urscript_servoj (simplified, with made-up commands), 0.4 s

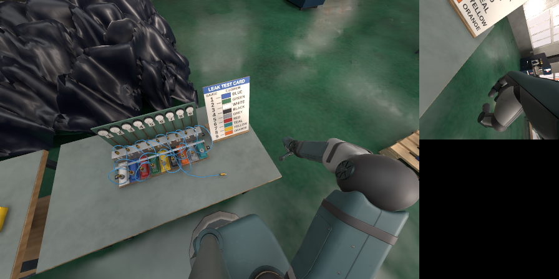R joints -44 49 98 -6 -40, 517 422 900, 36 -19 -91, 26 96 -9, 10, tips 18 29 106, 18 64 108, 6 43 74. Torso joints 708. Base. Head 70 60. Camera -34 236 1643, 17 47 -87, 94 -34 0
servoj([-0.7627, 0.8558, 1.7155, -0.0983, -0.6972])
rq_move(229)
set_thumb([0.018, 0.029, 0.106])
set_index([0.018, 0.064, 0.108])
set_middle([0.006, 0.043, 0.074])
set_torso([0.708])
set_base([0.000, 0.000, 0.0000])
set_head([1.2261, 1.0463])

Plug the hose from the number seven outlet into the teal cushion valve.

servoj([-0.7636, 0.8534, 1.7191, -0.1007, -0.6969])
set_base([-0.072, 0.000, 0.0001])
